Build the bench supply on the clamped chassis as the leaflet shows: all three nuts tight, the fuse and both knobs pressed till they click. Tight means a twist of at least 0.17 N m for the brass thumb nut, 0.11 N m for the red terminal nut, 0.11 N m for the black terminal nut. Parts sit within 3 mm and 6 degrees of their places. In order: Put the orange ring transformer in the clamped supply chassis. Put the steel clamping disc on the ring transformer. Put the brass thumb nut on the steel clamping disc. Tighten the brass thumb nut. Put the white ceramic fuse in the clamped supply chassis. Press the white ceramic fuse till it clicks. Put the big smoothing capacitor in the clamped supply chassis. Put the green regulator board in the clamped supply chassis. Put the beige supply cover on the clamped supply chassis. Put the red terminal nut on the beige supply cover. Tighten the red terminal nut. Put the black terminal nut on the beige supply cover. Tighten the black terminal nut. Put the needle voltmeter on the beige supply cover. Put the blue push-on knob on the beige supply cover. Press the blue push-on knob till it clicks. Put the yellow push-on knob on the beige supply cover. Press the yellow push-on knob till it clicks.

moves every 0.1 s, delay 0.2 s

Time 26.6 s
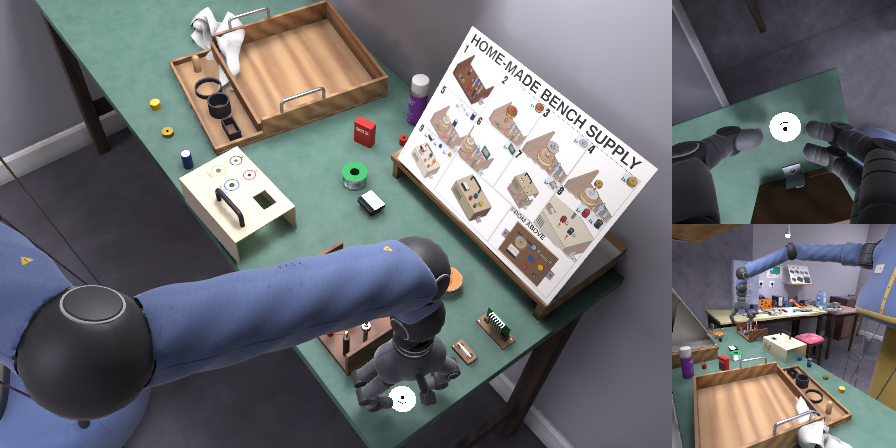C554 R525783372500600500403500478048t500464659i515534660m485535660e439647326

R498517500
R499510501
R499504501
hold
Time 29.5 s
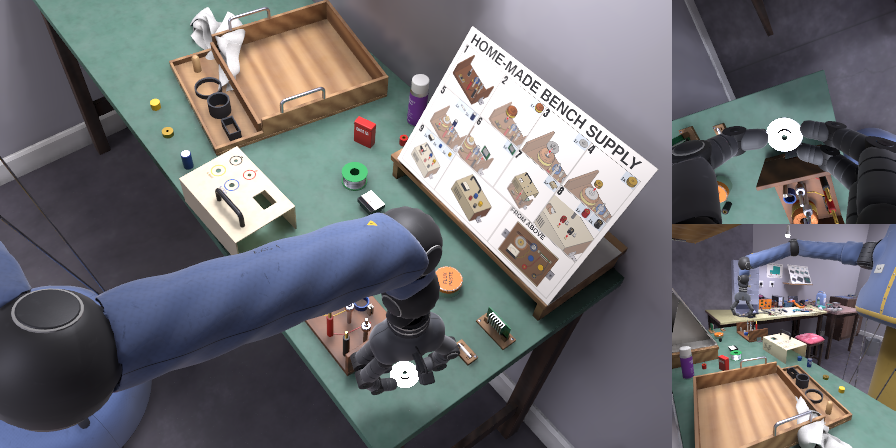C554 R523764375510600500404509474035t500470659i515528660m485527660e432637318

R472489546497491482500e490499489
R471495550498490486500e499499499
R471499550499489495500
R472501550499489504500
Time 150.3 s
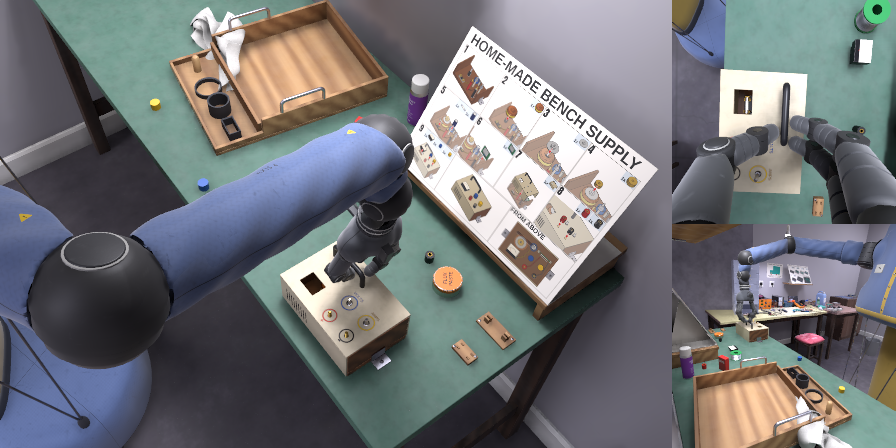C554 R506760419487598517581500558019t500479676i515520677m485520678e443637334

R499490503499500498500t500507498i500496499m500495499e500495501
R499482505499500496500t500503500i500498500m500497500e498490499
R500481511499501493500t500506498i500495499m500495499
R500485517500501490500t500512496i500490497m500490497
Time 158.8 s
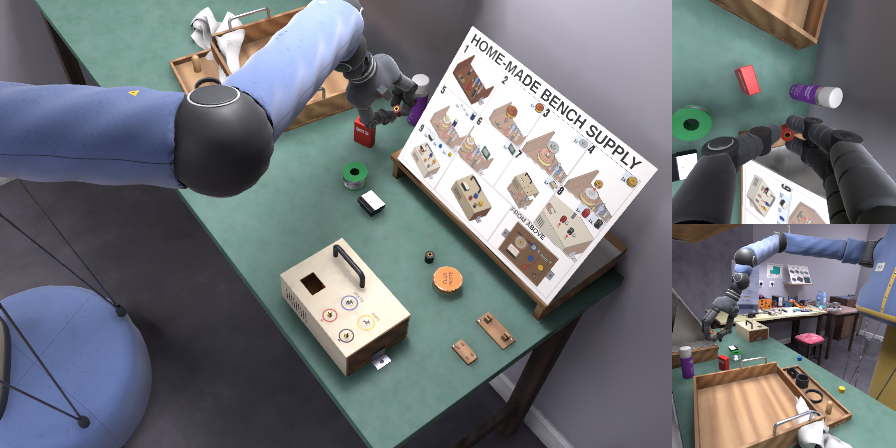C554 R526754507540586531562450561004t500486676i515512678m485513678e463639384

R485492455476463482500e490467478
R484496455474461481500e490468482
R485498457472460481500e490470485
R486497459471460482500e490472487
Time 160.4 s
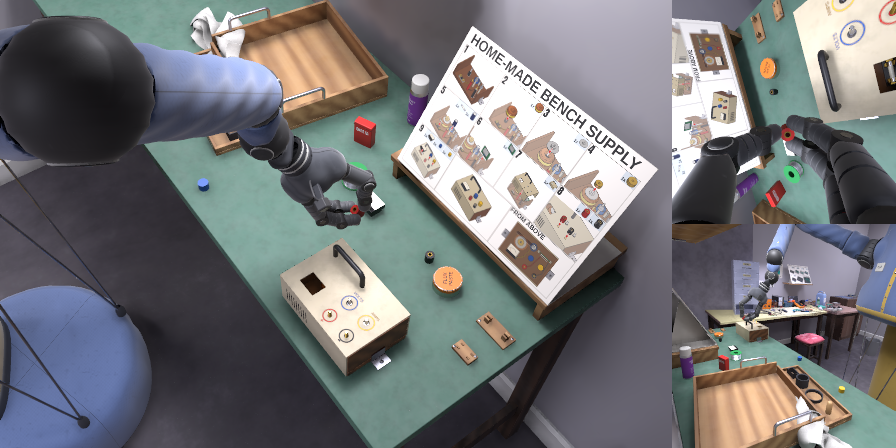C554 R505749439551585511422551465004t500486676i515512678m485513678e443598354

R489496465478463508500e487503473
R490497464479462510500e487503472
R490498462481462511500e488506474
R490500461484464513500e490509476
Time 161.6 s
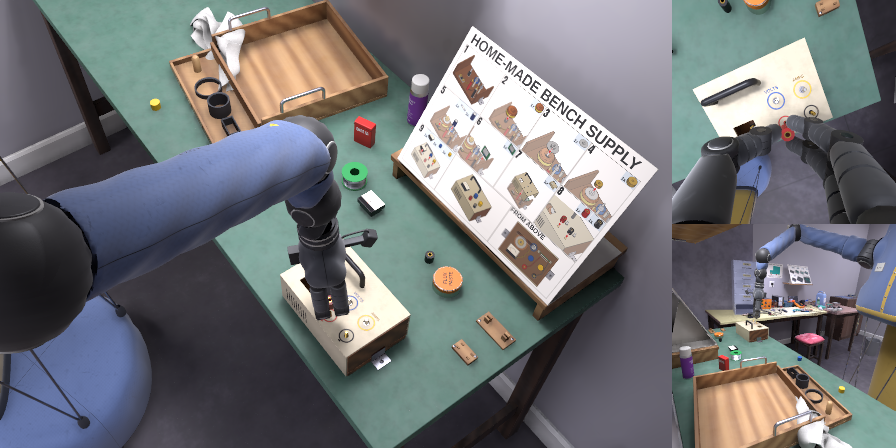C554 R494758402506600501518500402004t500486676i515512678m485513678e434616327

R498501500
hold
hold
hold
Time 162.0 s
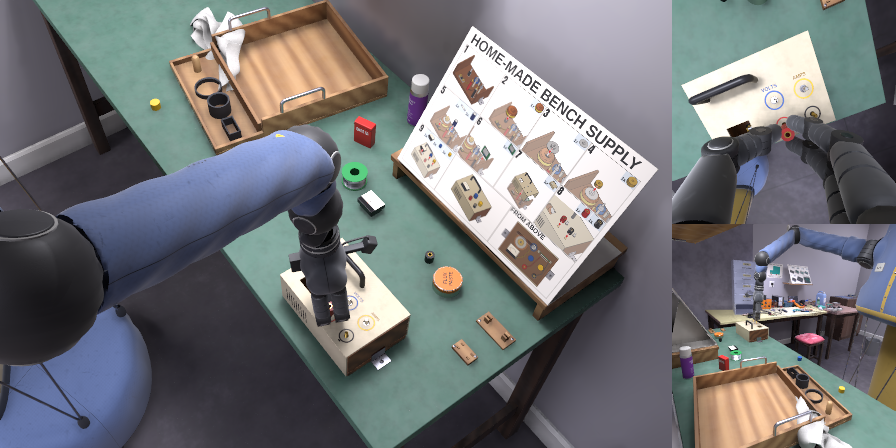C554 R494760402506600500519499402004t500486676i515512678m485513678e434619326

hold
hold
R499498501
R500498501
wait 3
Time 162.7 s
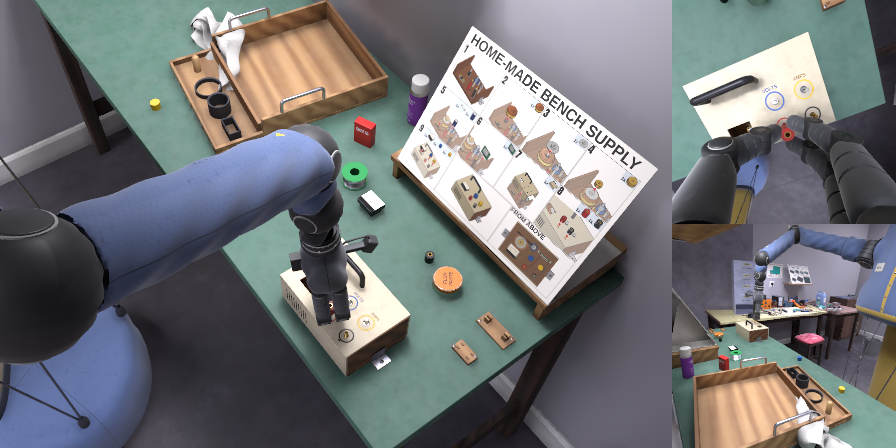C554 R494760402506600500518499402004t500486676i515512678m485513678e435619326

R498499501e500507497
R498500502e501511497
R499501501500498500500e501514496
R499501501500495500500e500516494
R498501500500488500500e498519491
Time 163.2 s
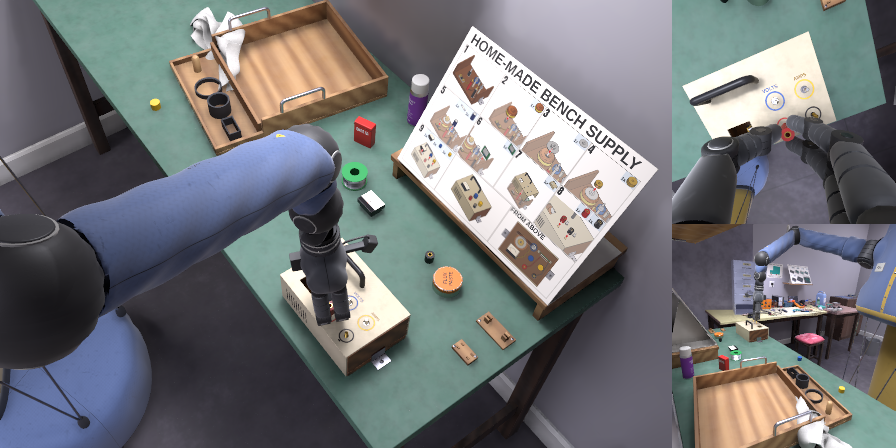C554 R494761402506600500519499402004t500486676i515512678m485513678e435622325

R499500500500480499500e496526487
R498500500500475499500e495523487
R498501500500473500500
R498500500500473500500
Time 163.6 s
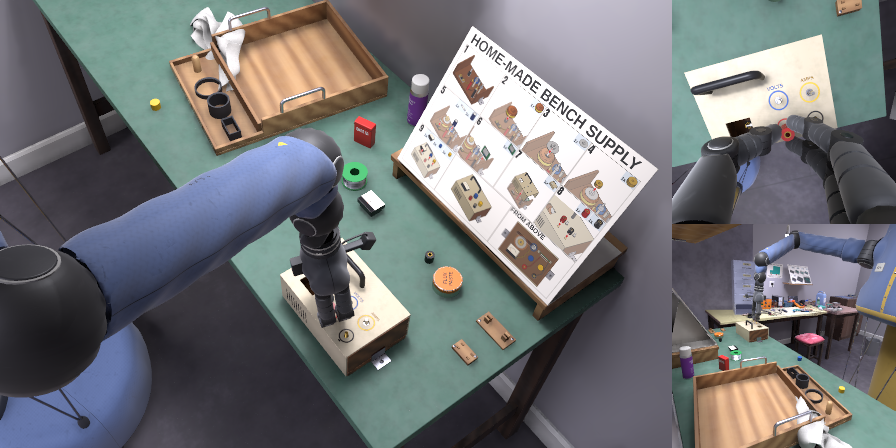C554 R494762402506600501540499408004t500486676i515512678m485513678e433630321

R498501500500475500500
R498502500500480500500
R499503500501485500500
R499503501501492500500
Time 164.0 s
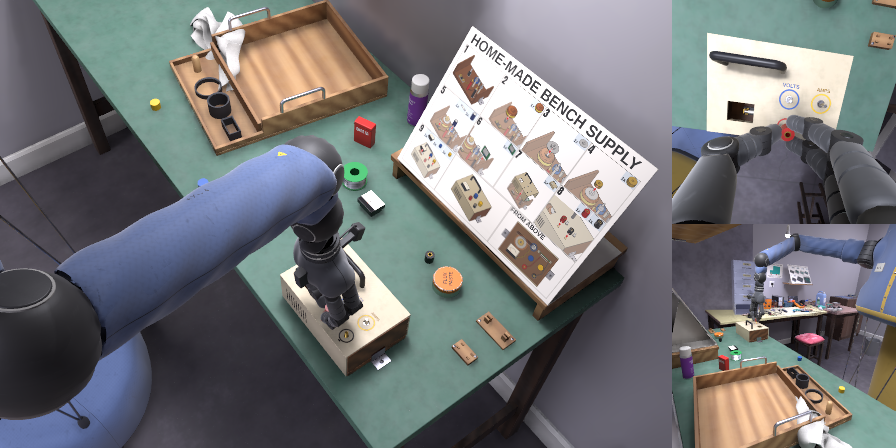C554 R494763402504600504571499429004t500486676i515512678m485513678e432630320

R499503501500497500500
R499501501
hold
hold
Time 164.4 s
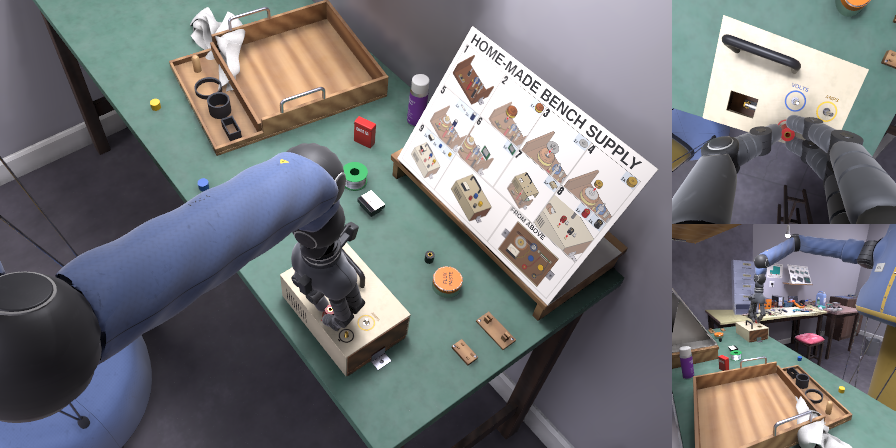C554 R494765402504600505578500437004t500486676i515512678m485513678e433631320

R499499500501521501500
R500499500502541502500e500509498
R500499500502549502500
R500499500501550503500
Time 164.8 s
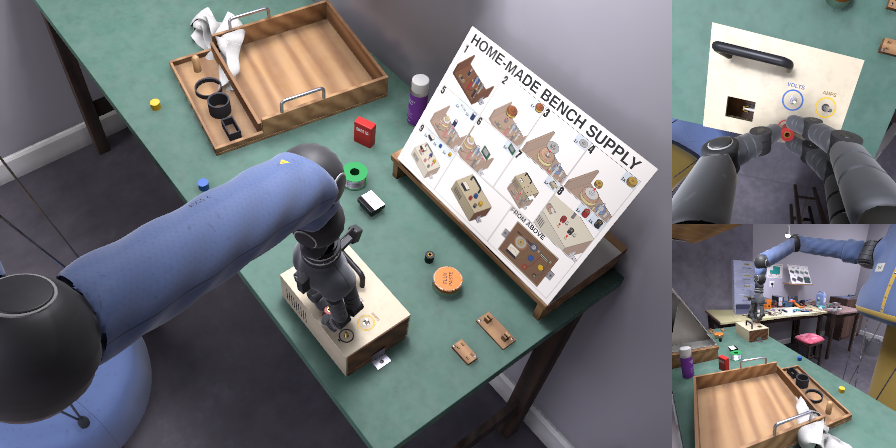C554 R494765402504600505557502418004t500486676i515511678m485512678e432632319

R500499500501551503500e503509502
R501499500500550503500
R500499500500550503500
R500499500499550503500
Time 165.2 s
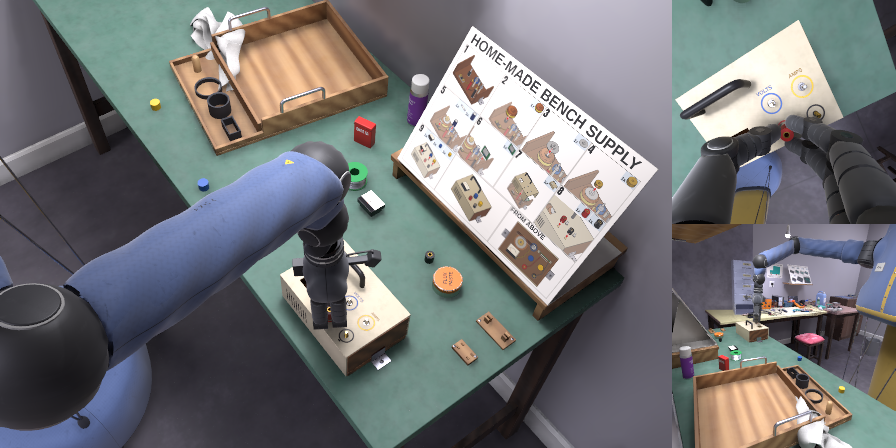C554 R494765402503600503488504401004t500485676i515511678m485512677e433635320

R500499499499550503500e504507504
R500499499499550502500
R500499499498550502500
R499499499498549501500e504507504
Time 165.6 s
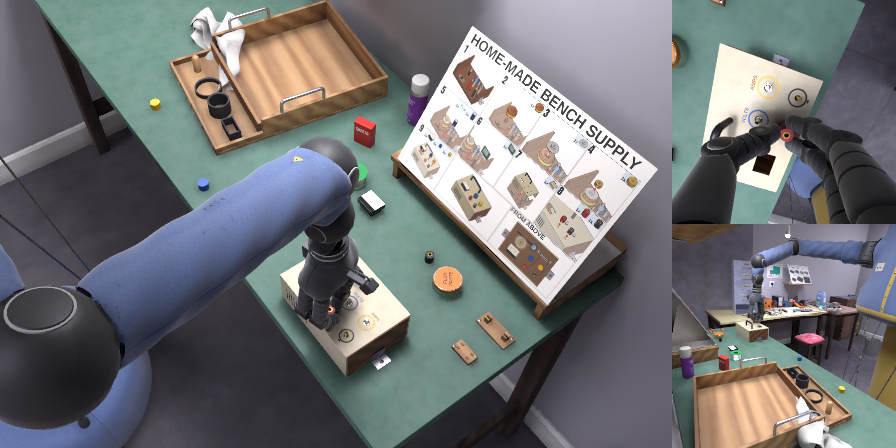C554 R495765402500600501431501428004t500485676i515511678m485512678e434638320

R499499499499549501500
R499499499499550500500
R498499499499550500500
R498499499499549500500e500507499
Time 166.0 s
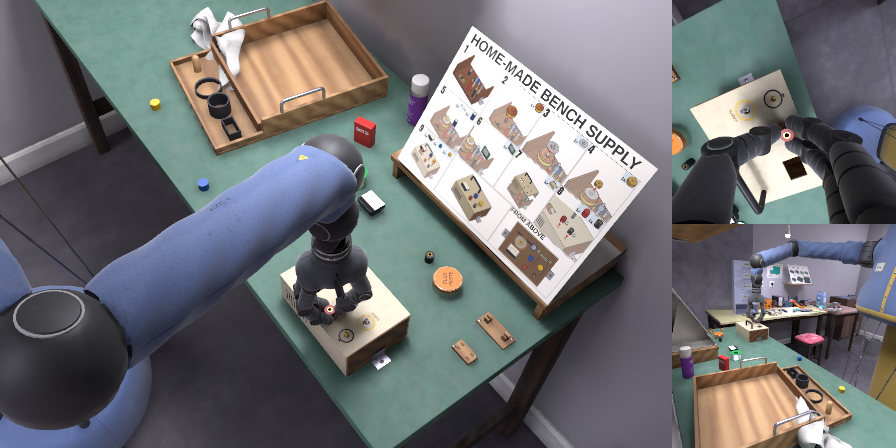C554 R495765401499600500400499492004t500486676i515511678m485512678e435640321

R498499499500549500500
R498498499500550499500
R497499499500550499500e499507499
R497499500499550500500
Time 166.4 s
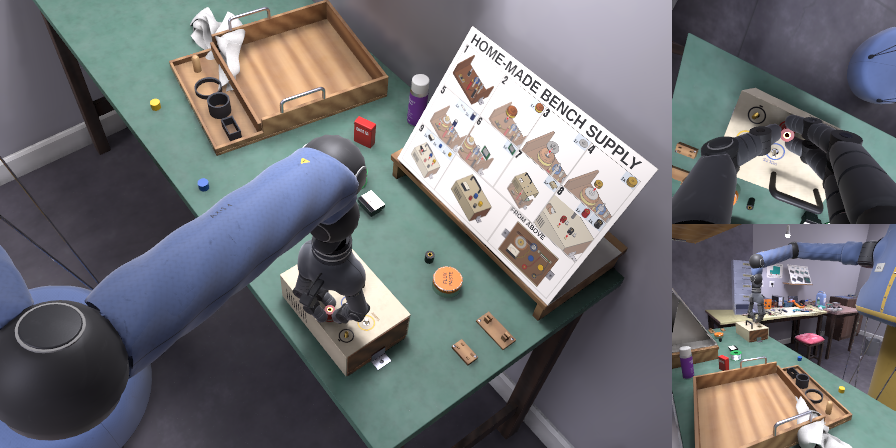C554 R495765400499600499420499560003t500486676i515511678m485512678e435644320

R497498500500550500500
R497499501500550500500
R497499501500549500500e499507498
R498499501499549500500
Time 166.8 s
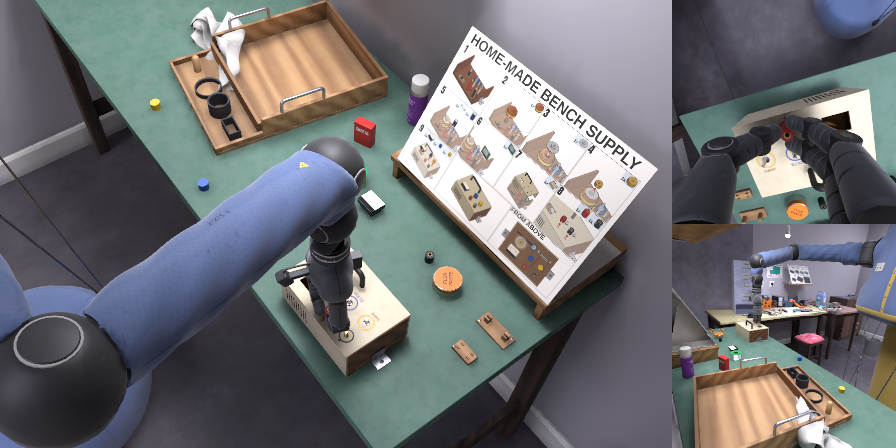C554 R494765400499600499490500600003t500486676i515511678m485513678e434648319

R498498502499550499500
R498498502499550499500
R498498502500550499500
R498499502500550500500e500505499
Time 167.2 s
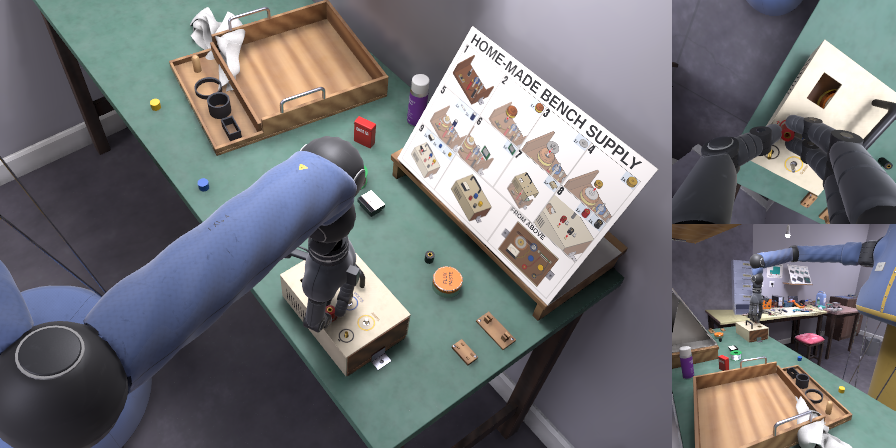C554 R494765400499600499559502581004t500486676i515511678m485513678e434651318

R499499502500550500500
R499498502500550499500
R499498502499550499500
R499498502499548500500
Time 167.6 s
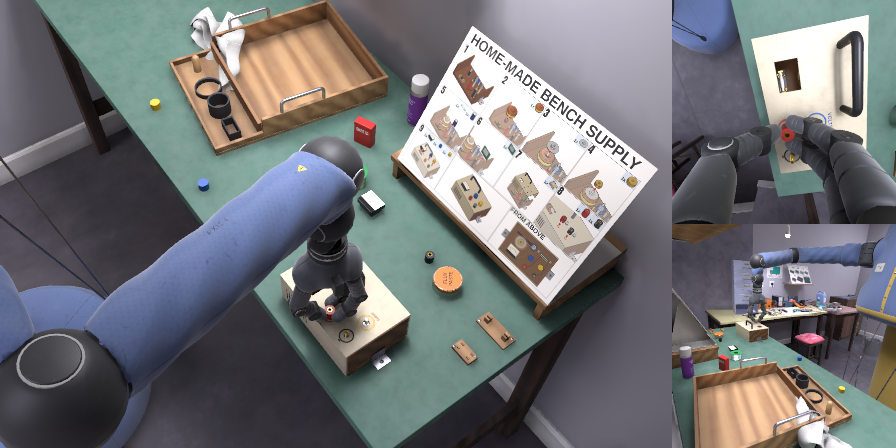C554 R493765401499600499598501521004t500486676i515511678m485512678e433653318

R500499501500533500500e502500501
hold
R499498500500503499500
hold
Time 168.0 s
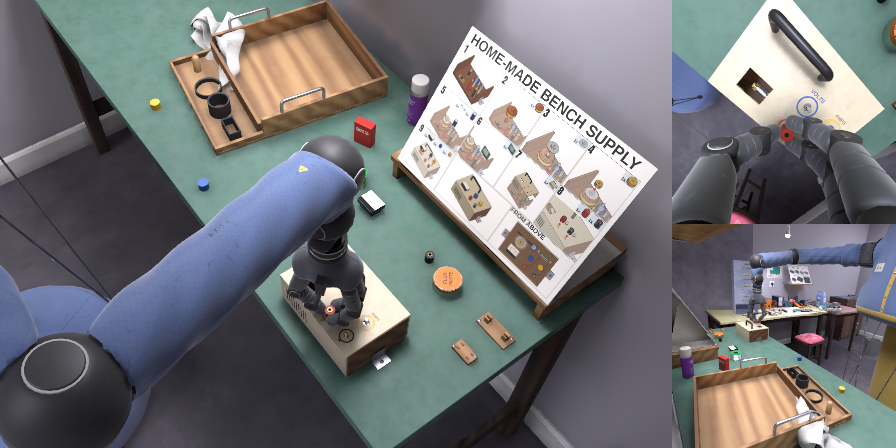C554 R493765401498600499596501473004t500485676i515511678m485512678e434654318

hold
R499498500500499500500t500508497i500496498m500496498
R499497500500498500500t500503499i500498499m500498499
R499496500t500499500i500501500m500501500
R499493500499497500500t500498500i500502500m500502500e502492501
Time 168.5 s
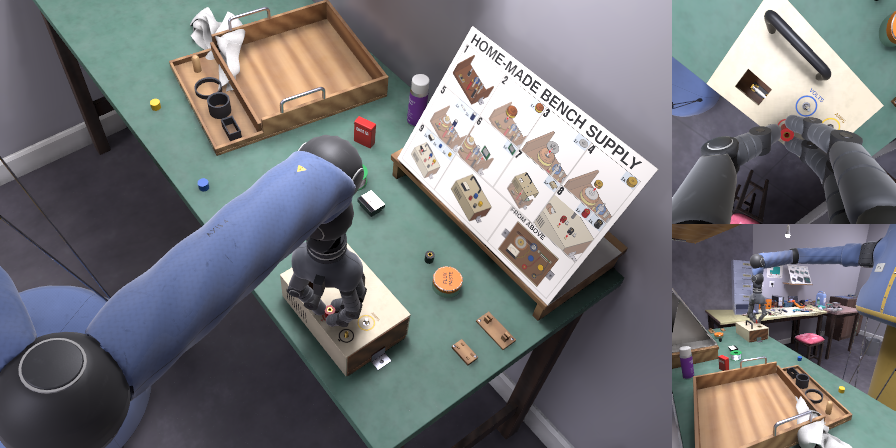C554 R493765401499600499596501473004t500485676i515511678m485512678e433654318

R499491500499491500500t500497500i500503500m500503500e502489502
R499490500500482500500t500496500i500503500m500504500
R498494500500469501500t500496500i500506500m500505500
R499496500500457500500i500506500
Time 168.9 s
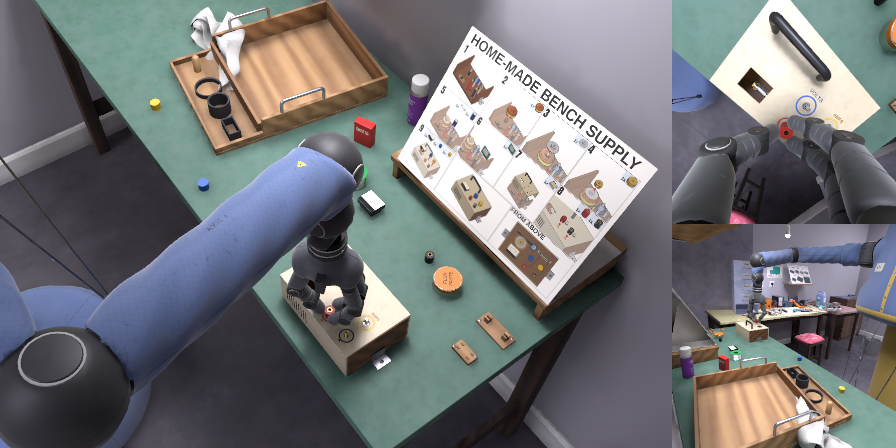C554 R494763401499600499598501479009t500483677i515514678m485514678e434651318

R500498500500451500500i500504500e500495499
R500498499500450500500i500501500
R500498499500450501500
R499498500500451501500e501495502
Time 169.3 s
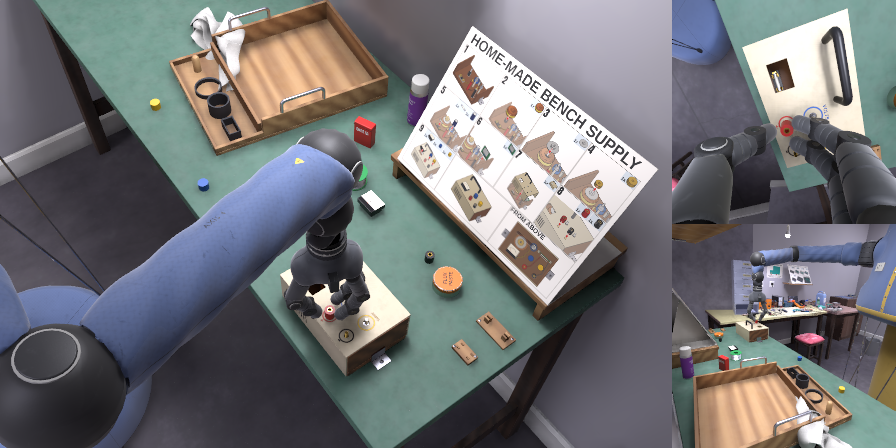C554 R494762401499600499590501543018t500479677i515520678m485519678e433648318

R500498500500451500500
R500498500500450500500
R500498500500450501500e501493501
R500499501500451501500
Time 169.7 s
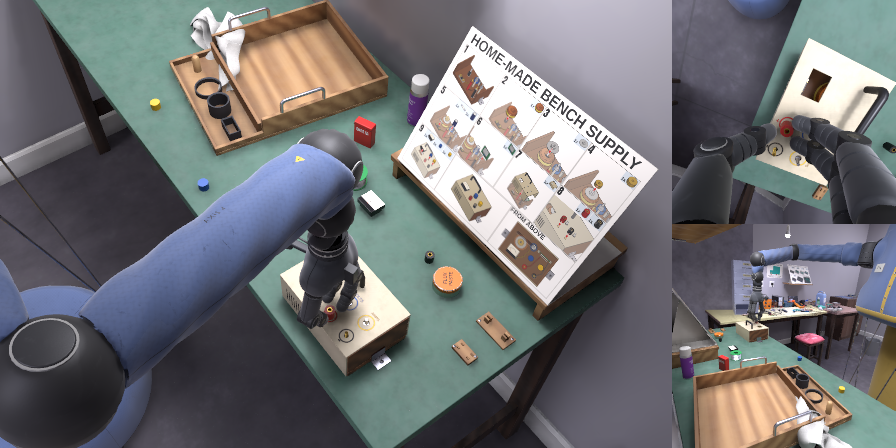C554 R494762400499600499539501592018t500479677i515520678m485519678e433646318

R501498501500451500500
R500498501500451500500e502495503
R500498501500450500500
R500498502501450500500
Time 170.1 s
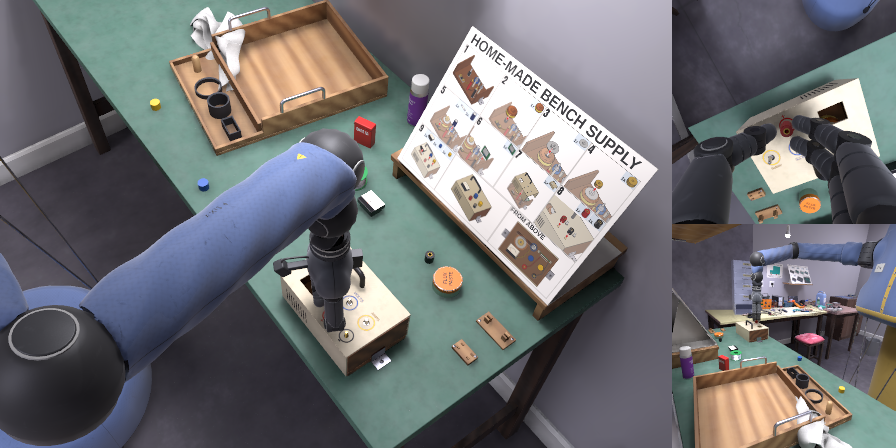C554 R495762400499600499469501595018t500479677i515520678m485519678e434643320

R499500501500451501500e502496503
R500498501500451501500
R500498503500450500500e503493505
R499498503501450500500
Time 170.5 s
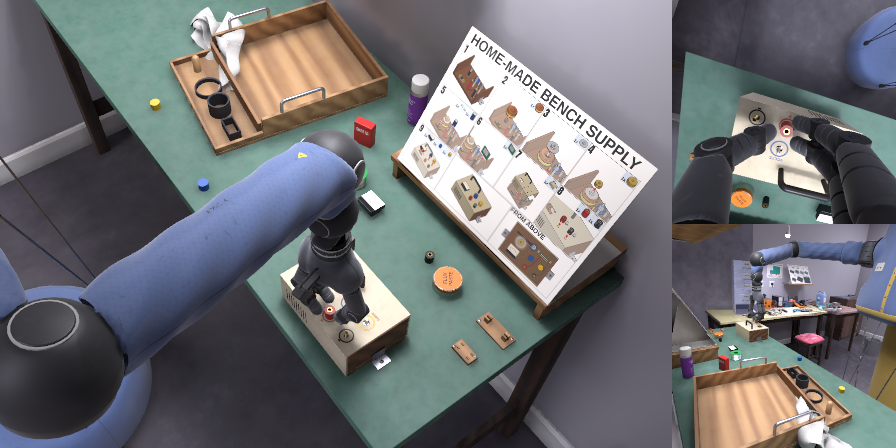C554 R495762400499600499418499558018t500479677i515520678m485519678e435641320

R498498503500451500500
R498499502500451500500e502494504
R499498502500451500500
R498498502501451500500e500492502
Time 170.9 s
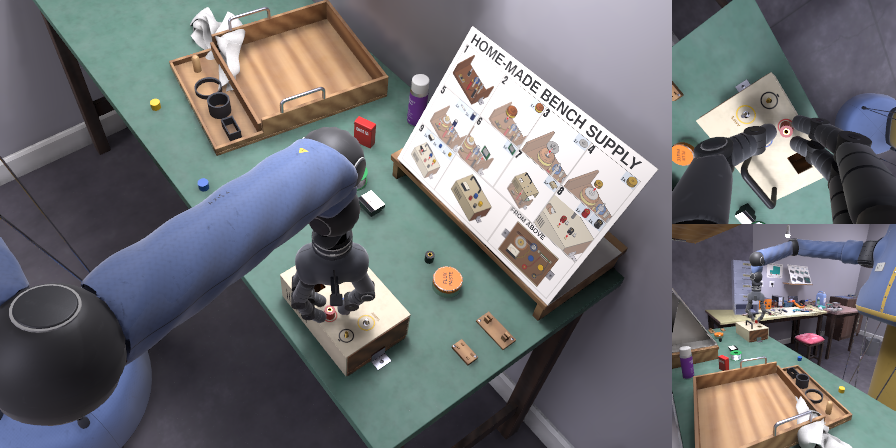C554 R495762401499600499402498480018t500479677i515520678m485519678e436637322

R497498501501450501500
R498498501500450500500
R498498501500451500500e502493504
R497498502500451500500
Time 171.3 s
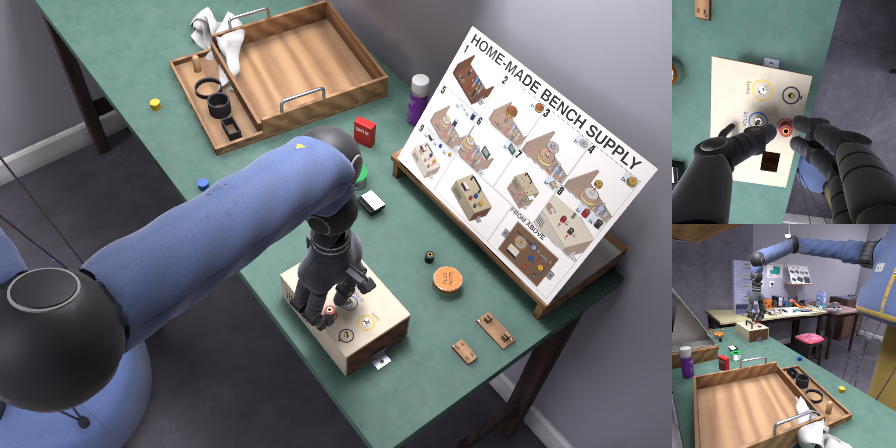C554 R495762402498600499433498425018t500479677i515520678m485519678e436634323

R497498502500451500500
R497499501500451501500e501493503
R497499500500451501500
R498502500501450500500
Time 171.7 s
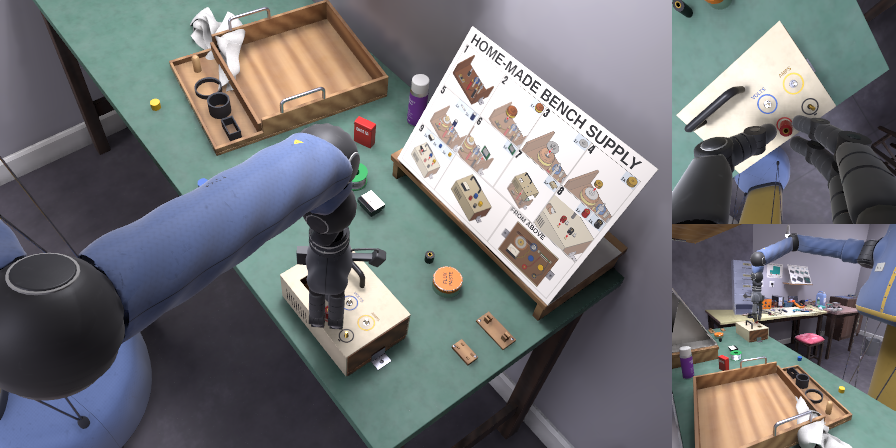C554 R494762402499600499499499400018t500479677i515520678m485519678e436631324

R497505500501451500500e502495505
R498505499500467500500
R498502501500486500500
R498501500
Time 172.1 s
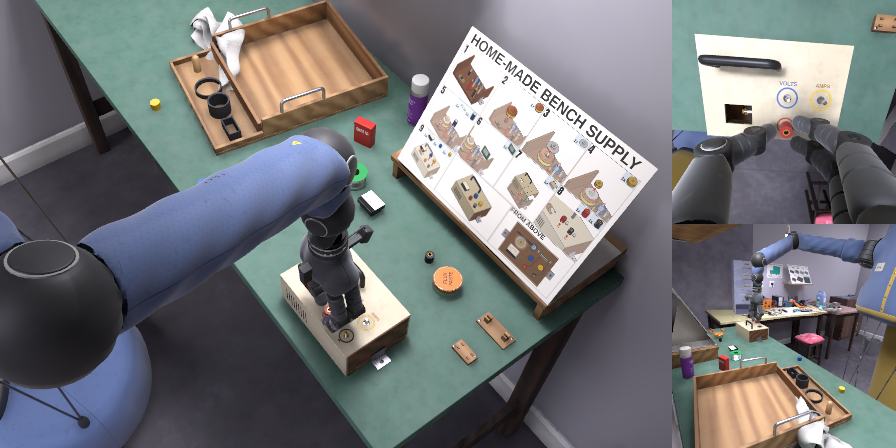C554 R494764402499600499571500429018t500479677i515520678m485519678e437627326

hold
hold
R499498501
Rt500503500i500498500m500498500
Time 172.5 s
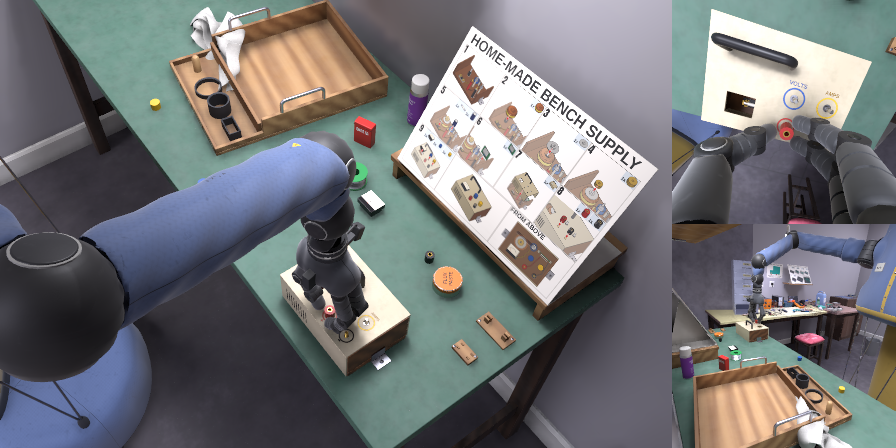C554 R494765401499600499575500433018t500479677i515520678m485519678e437627326

Rt500506500i500495500m500496500
R500499502500501500500
Rt500506500i500495500m500496500
R500498501500501500500t500501499i500495500m500496500
R499498500500501500500i500495500m500496500
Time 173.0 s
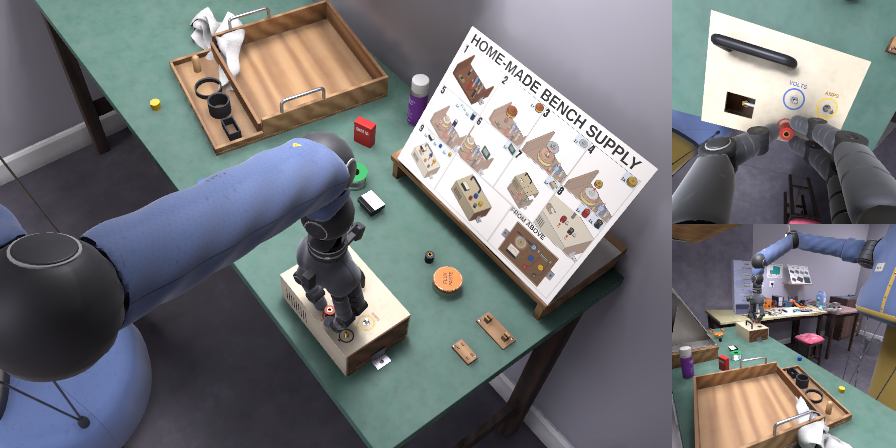C554 R494765402499600499574500433010t500483677i515516678m485516678e437627326

R499498500500502500500t500500499i500495500m500501500
R499498501499507500500t500502500i500499500m500499500
R499498502499514500500t500506498i500498498m500497499
R500498502500528500500t500507498i500497498
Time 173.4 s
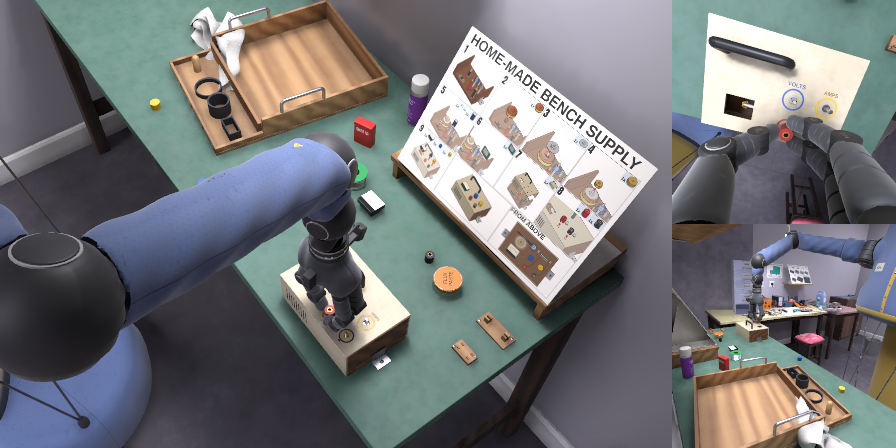C554 R494765402498600499572501431008t500483677i515512679m485514678e437627327

R500498501500541499500t500505498
R500499501499547499500t500505498m500496499e500510497
R501498501499549499500t500506497i500496498m500496498
R501498501500550500500t500507497m500495498
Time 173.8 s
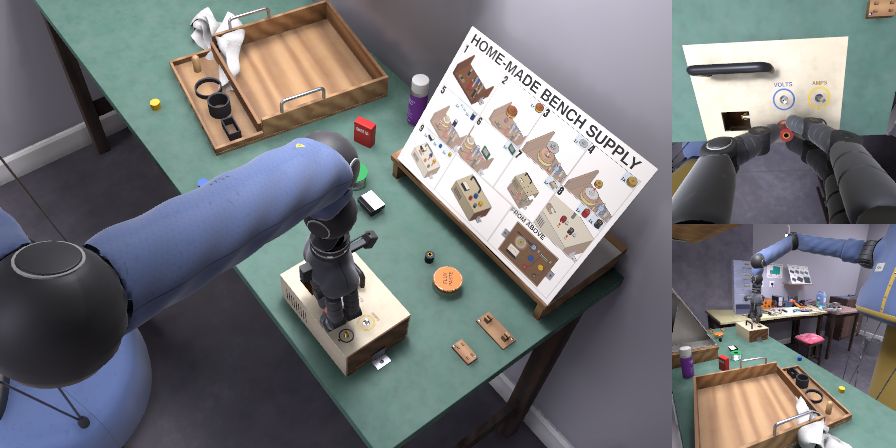C554 R494765402498600499534500406006t500484677i515511678m485513678e437631326

R501498501500550499500t500508497i500495498m500494498e499510496
R501498500499549499500m500493497
R500498500499549499500t500508497
R500498500500549500500i500494498
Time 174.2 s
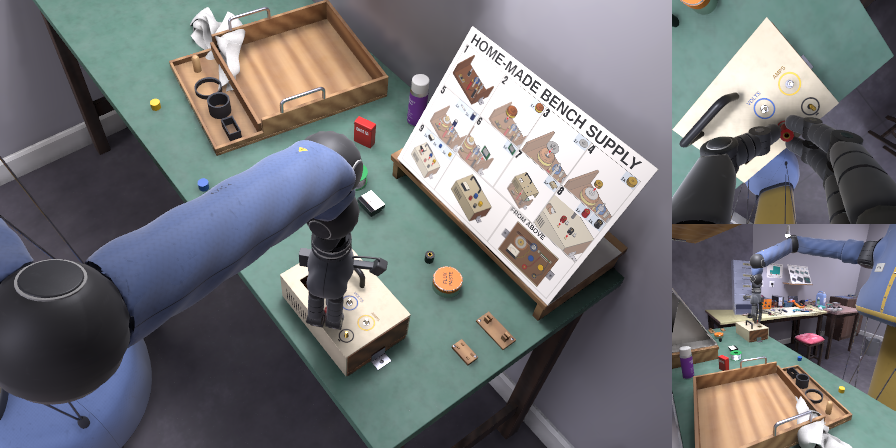C554 R495765402498600499463499407004t500485676i515511677m485513678e437634324

R500498500500549500500e500510498
R500498500499550499500
R500498500499550499500
R499498499500549499500e498507497
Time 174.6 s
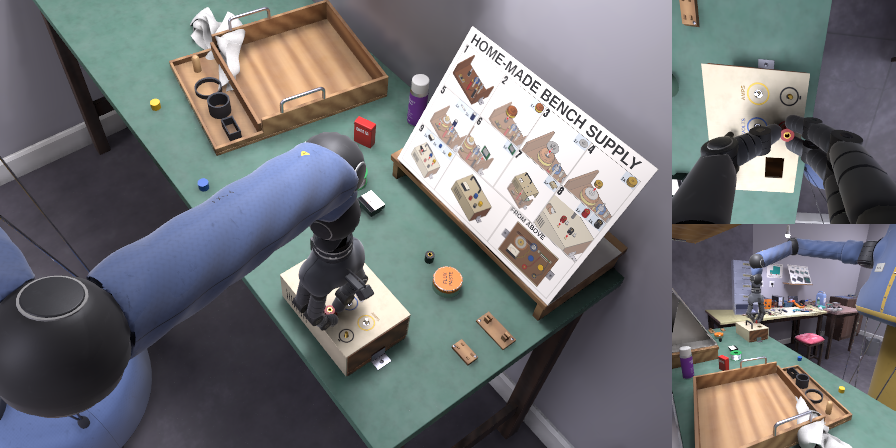C554 R495765401498600499411498455004t500486676i515511677m485513678e436638323

R499498499500549499500
R499497500499550500500
R499498500499549500500
R499498500499549499500e500508499
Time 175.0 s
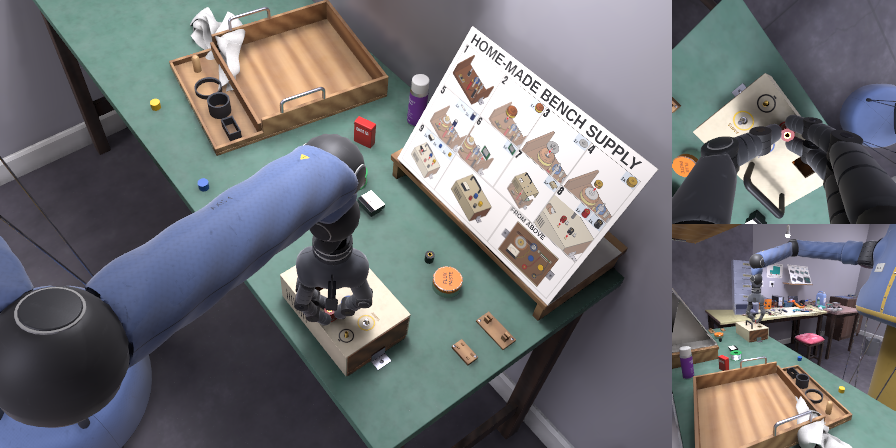C554 R495765401499600499403499525004t500486676i515511678m485513678e435642321

R498498500500549499500
R498497501500550499500
R499497501500550500500e499509498
R499498501499550500500
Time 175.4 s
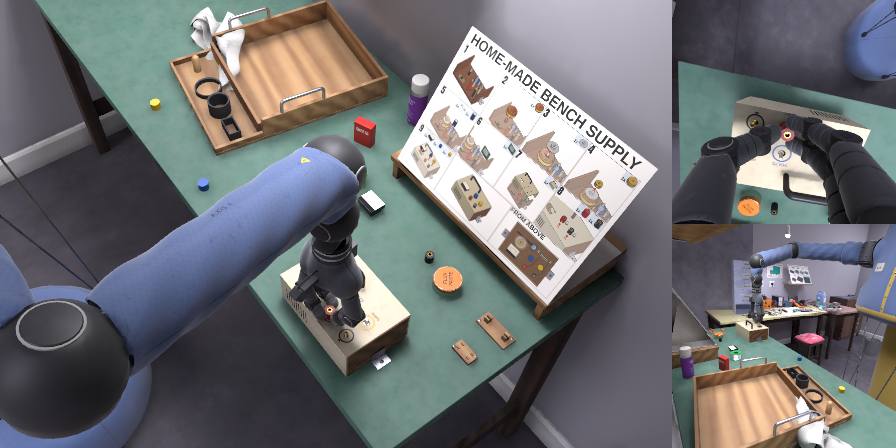C554 R495765400498600499437500578004t500486676i515511678m485513678e435644320

R499498501499549499500e500506500
R499497501499549499500
R499497501500549499500
R499498502500549499500e499508499
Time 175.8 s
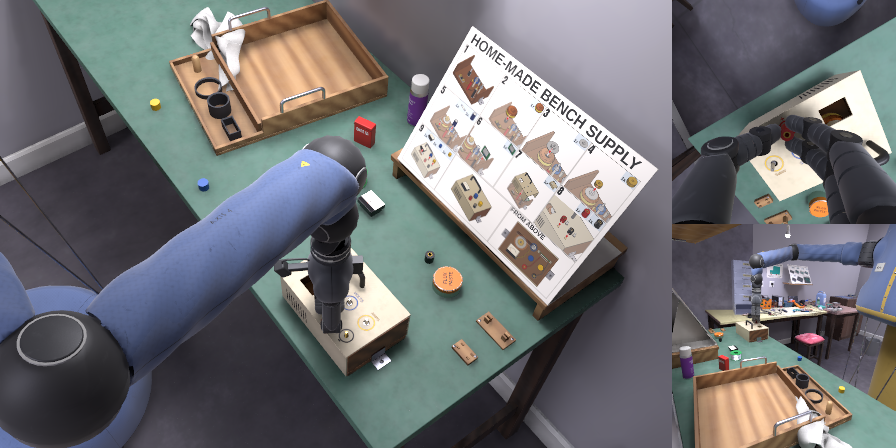C554 R494765400498600499513502599004t500486676i515511678m485512677e434647319

R499497502500550499500
R499497502500550499500e500505500
R499498502499549500500
R499498502499549500500
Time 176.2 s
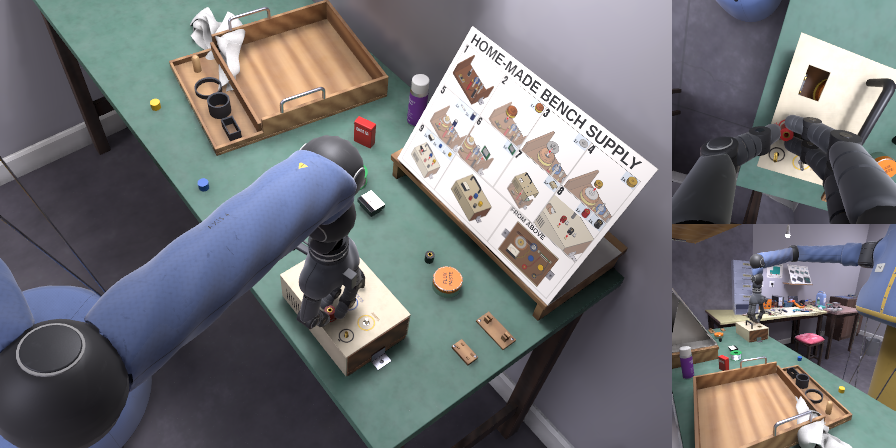C554 R494765401498600499576502565004t500485677i515510677m485512677e434650318

R499498502500549499500t500509496i500496498m500496499e500508498
R499497502500549499500
R499497502500537499500
R500498501500518500500
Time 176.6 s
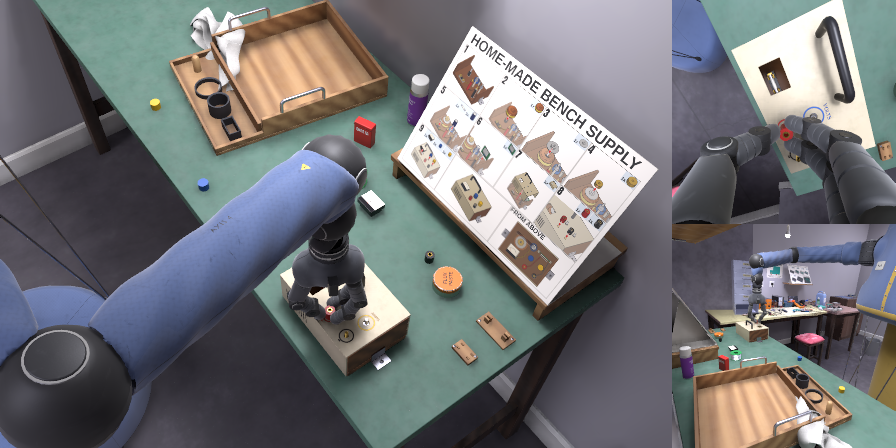C554 R494765401498600499600502508004t500485677i515510677m485511677e434652319

hold
hold
Rt500507497i500497499m500497499
R499497501t500502500i500499500m500499500e501494501
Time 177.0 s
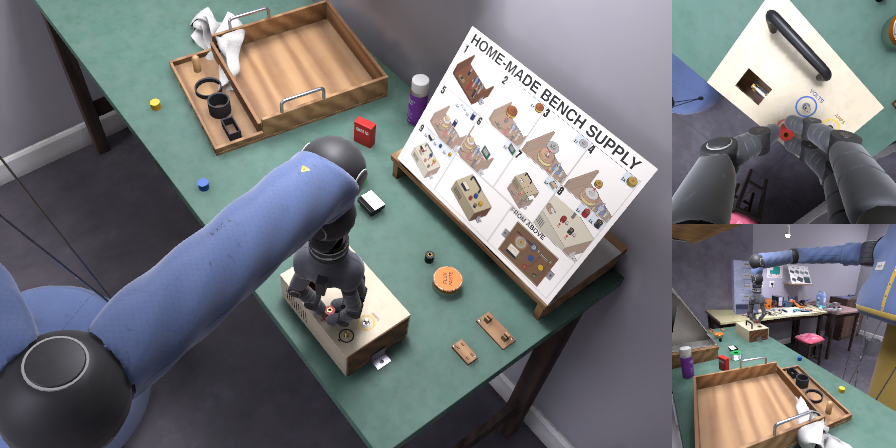C554 R494765401498600499597502474004t500485677i515510677m485511677e434653318

R499495501499498499500t500499500i500501500m500501500
R499493501500496499500t500498500i500502500m500502500
R499491501500490500500t500497499i500504499m500504499
R499490500500483500500t500496500i500506500m500505500
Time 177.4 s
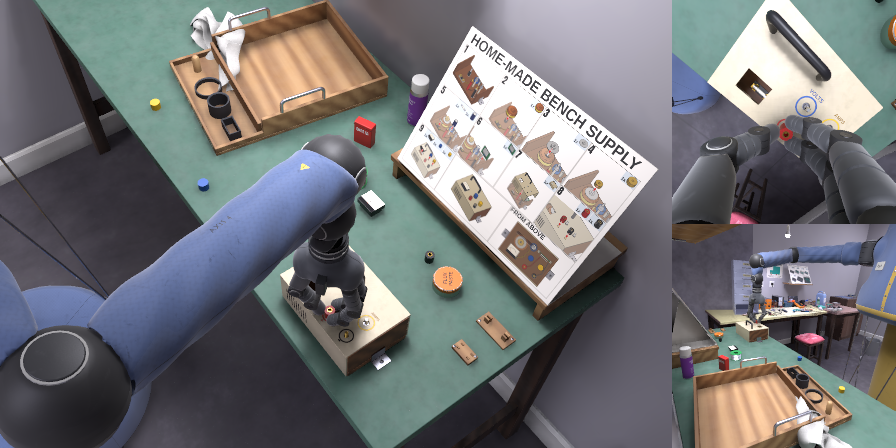C554 R494764401499600499597501476007t500483677i515511678m485512678e434651318

R499493500500469500500i500507500m500506500
R498497499500457501500t500498500m500504501e501494500
R499499499500452501500
R500499500500451500500
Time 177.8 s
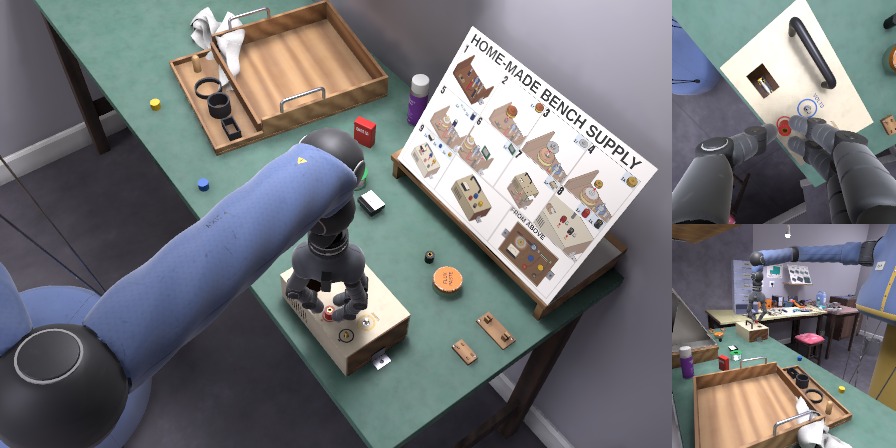C554 R494761401499600499600501510016t500479677i515518677m485518677e434649318

R499500500500451500500m500501500e500497500
R500498499500451500500
R500497499500451501500i500500501e501494501
R500496500500451501500
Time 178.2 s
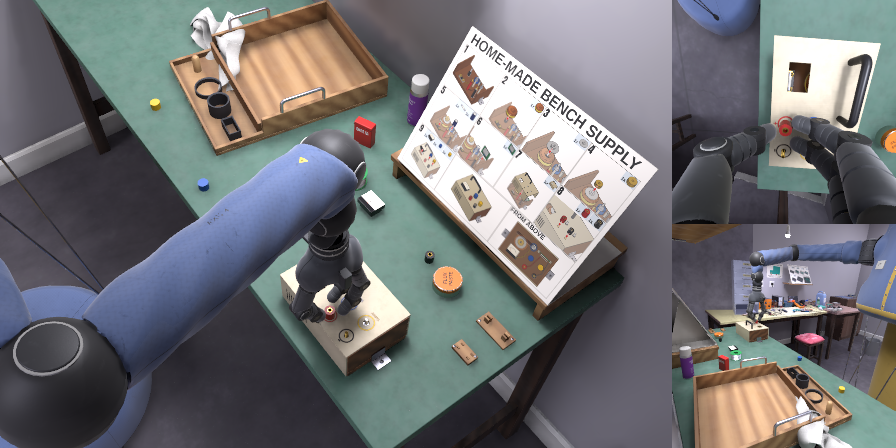C554 R494762401499600499575502566018t500478677i515519678m485519678e434647319

R500499501500451500500
R500500501501451500500e501495502
R500498501501451501500
R501497501500451500500
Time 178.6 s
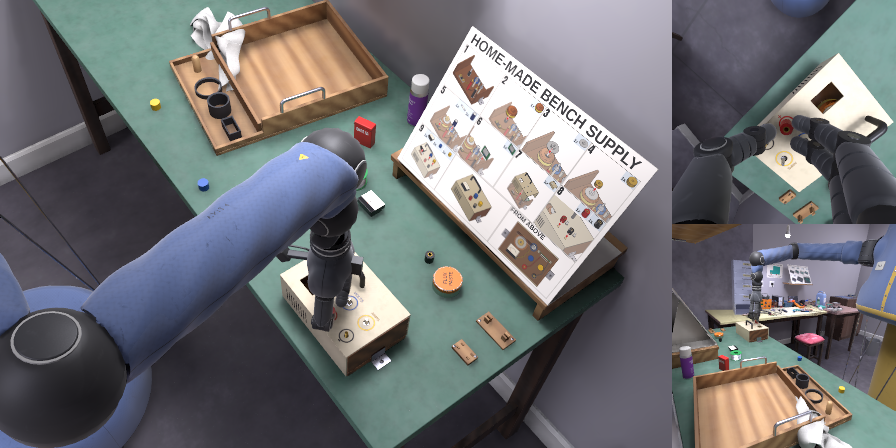C554 R495762400499600499503501600019t500478677i515520678m485520678e434644319

R500499501500451500500
R500498502500451500500e502495503
R500498502500450500500
R499498502500450500500e502492504
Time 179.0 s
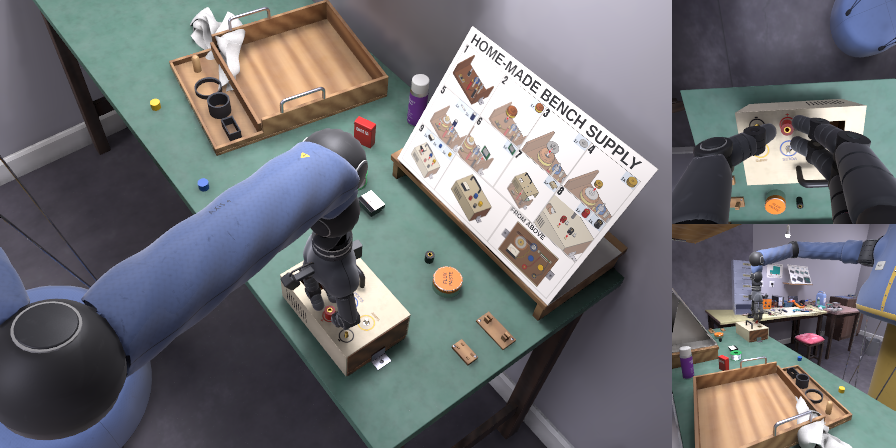C554 R495762400498600499437500577019t500478677i515519678m485520678e435641321

R499498502501451501500
R499498502501451501500
R499498502500451500500e503493505
R498499502500451500500
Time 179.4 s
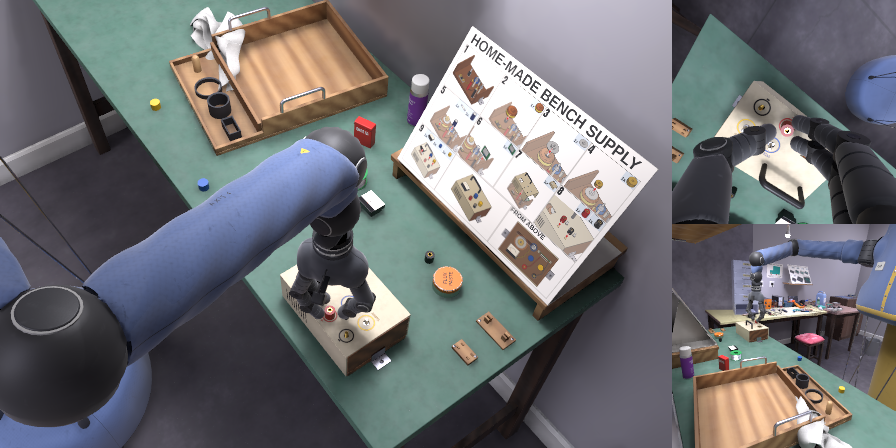C554 R495762401498600499403498525019t500478677i515519678m485520678e436639322

R498498503501451500500
R498498502501451500500e501494503
R498498501500451500500
R498498501500450500500
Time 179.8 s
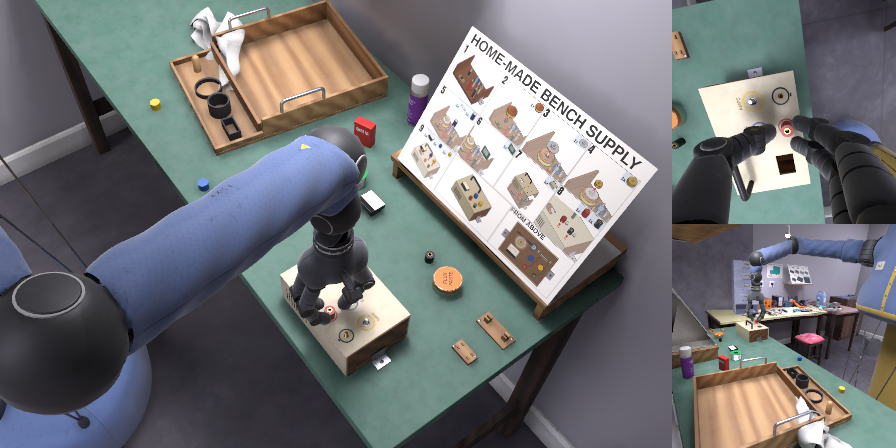C554 R495762402498600499415498447019t500478677i515519678m485520678e436635323

R498498502501451500500e501493503
R497498501501451501500
R497498501500451500500
R497498501500451500500e501491504
